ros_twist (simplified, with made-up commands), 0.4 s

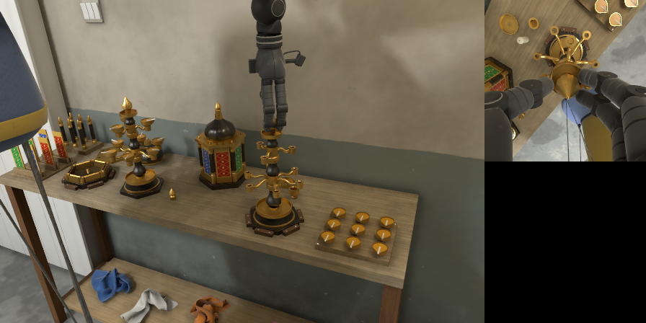R 665 -213 298, 0 0 -100, -66 -76 0, 29, tips 0 -26 176, 15 25 177, -15 25 178. Camera -69 -799 643, 65 62 -44, 67 -74 -6

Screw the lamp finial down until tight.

twist: {linear: {x: -0.005, y: 0.003, z: 0.000}, angular: {x: 0.00, y: 0.00, z: 1.86}}
gripper: {position: 0.029}
thumb: {thumb_x: 0.000, thumb_y: 0.000, thumb_z: 0.000}
index: {index_x: 0.000, index_y: 0.000, index_z: 0.000}
middle: {middle_x: 0.000, middle_y: 0.000, middle_z: 0.000}
